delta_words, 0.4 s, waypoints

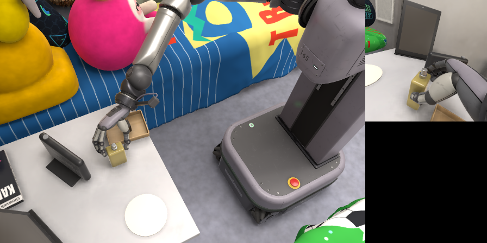R -155 772 408, 10 76 -64, -86 -26 -44, 47, tips 13 10 104, 17 70 106, 3 70 105, -10 70 102. Camera 835, 3 84 54, 100 -3 0

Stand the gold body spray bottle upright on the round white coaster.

R right 1 down 2 near 1 close 2t500500500i500496500m500496500r500495500
